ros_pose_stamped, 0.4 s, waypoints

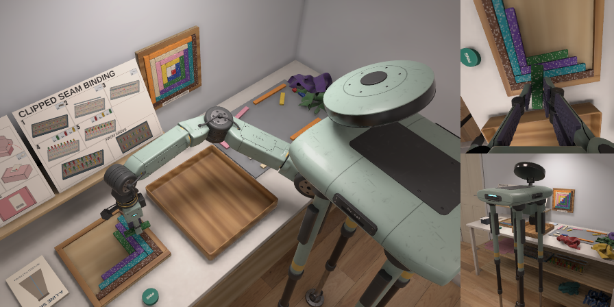R 484 533 118, -1 -1 -100, 99 -10 -1, 21. Base. Camera -213 710 1203, 52 -42 -74, -61 -79 2
pose: {position: {x: 0.4841, y: 0.5330, z: 0.1176}, orientation: {x: 0.743, y: 0.670, z: -0.008, w: 0.001}}
gripper: {position: 0.0205}
base: {forward: 0.0000, left: 0.0000, turn_left: 0.000}

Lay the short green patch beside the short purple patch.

pose: {position: {x: 0.4721, y: 0.6179, z: 0.0798}, orientation: {x: 0.692, y: 0.722, z: 0.000, w: -0.003}}
gripper: {position: 0.0108}
base: {forward: -0.0002, left: 0.0000, turn_left: 0.000}
